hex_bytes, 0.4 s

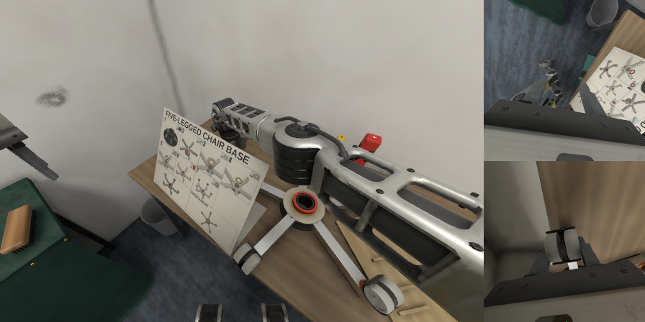R -16 442 409, 16 98 -13, 52 3 86, 49. L -362 223 151, 1 100 -1, 40 0 91, 62. Base. Head 0 46. Camera 531, 0 72 69, 100 0 0

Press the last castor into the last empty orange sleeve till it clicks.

7D080781F8009017F4A3E8008008008008008006F5800800800800800
